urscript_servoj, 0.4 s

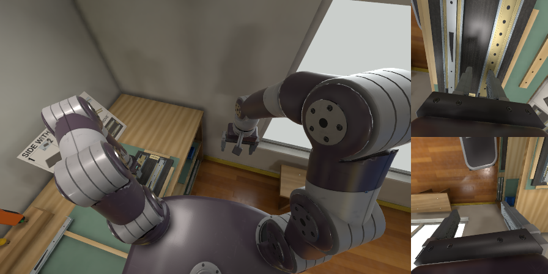R joints -24 10 8 122 0 40 24, 345 -60 332, 0 0 -100, 0 100 0, 94. L joints 46 19 60 92 5 8 -59, 266 397 105, 1 0 -100, 14 99 0, 34. Torso joints 804. Base. Camera 12 12 888, 55 8 -83, 15 -99 0
servoj([-0.4211, 0.1824, 0.1443, 2.1257, 0.0017, 0.6912, 0.4198]) # right
rq_move(0) # right
servoj([0.8007, 0.3386, 1.0498, 1.6042, 0.0851, 0.1391, -1.0211]) # left
rq_move(162) # left
set_torso([0.804])
set_base([0.000, 0.000, 0.0000])

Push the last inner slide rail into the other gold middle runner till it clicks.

servoj([-0.4222, 0.1817, 0.1443, 2.1262, -0.0004, 0.6906, 0.4224]) # right
servoj([1.2112, 0.3510, 1.0383, 1.6109, 0.0322, 0.1331, -1.3789]) # left
set_base([0.000, 0.000, 0.0004])
